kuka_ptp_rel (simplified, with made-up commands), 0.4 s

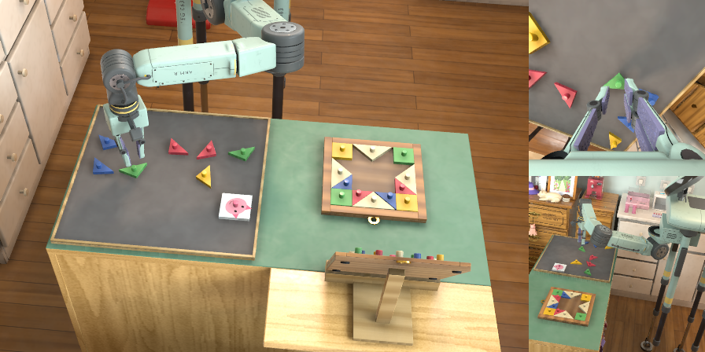R joints -34 106 84 105 73 92 -101, 676 -164 817, -1 1 -100, 50 -87 -1, 24. Torso joints 524. Base. Camera 1782 208 2022, -66 -4 -75, -9 100 3

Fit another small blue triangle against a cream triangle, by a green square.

PTP_REL {A1 11.01, A2 0.31, A3 2.85, A4 -6.24, A5 0.59, A6 -1.01, A7 -3.82}
